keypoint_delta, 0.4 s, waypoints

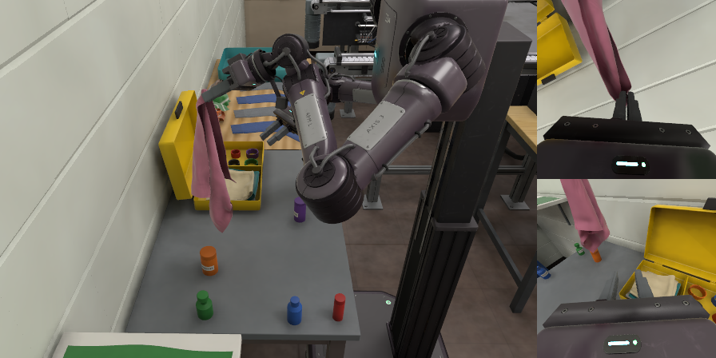R -13 673 1140, -76 42 -50, -55 0 84, 30. L -138 410 884, -86 50 7, -30 -41 -86, 2. Base. Camera 905, -1 59 81, 100 2 0

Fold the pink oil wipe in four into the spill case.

R498501503 L497500503501503504499499497 B479515502
